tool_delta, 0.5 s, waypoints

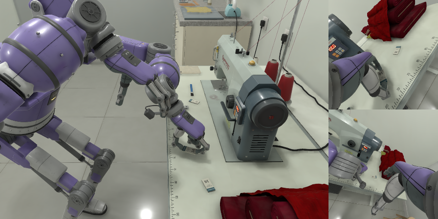R -54 301 492, 0 100 0, 97 0 -25, 96, tips 15 -12 123, 21 106 124, 4 106 125, -13 107 122. L 78 520 564, 0 100 0, -92 0 38, 25, tips 16 -20 106, 16 -74 107, 6 -44 65, -10 -42 57. Camera 541, 0 54 84, 100 0 0

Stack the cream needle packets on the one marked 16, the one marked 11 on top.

R500500500 L556446499500500558485t500497499i500504499m500500500r500500500
